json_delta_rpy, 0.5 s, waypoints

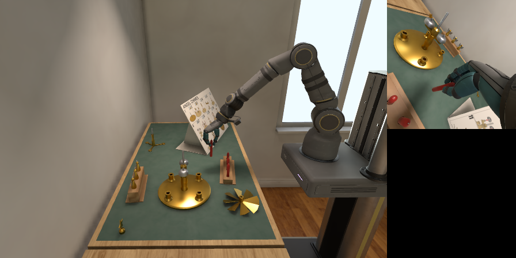R 504 -93 938, 0 0 -100, 98 19 0, 5, tips 13 28 104, 19 46 105, 5 45 106. Base. Camera 574 823 1414, 1 -92 -40, -100 -1 -1

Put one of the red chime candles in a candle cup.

{"arm": {"position": {"x": 123.9, "y": 73.1, "z": 11.8}, "rotation": {"roll": 0.3, "pitch": 0.0, "yaw": 2.5}, "grip": 0.00, "thumb": {"thumb_x": 0.5, "thumb_y": 9.5, "thumb_z": -3.0}, "index": {"index_x": 0.0, "index_y": -4.1, "index_z": -0.9}, "middle": {"middle_x": -0.4, "middle_y": -5.6, "middle_z": -2.6}}, "base": {"forward": 0.1, "left": -0.1, "turn_left": 0.0}}
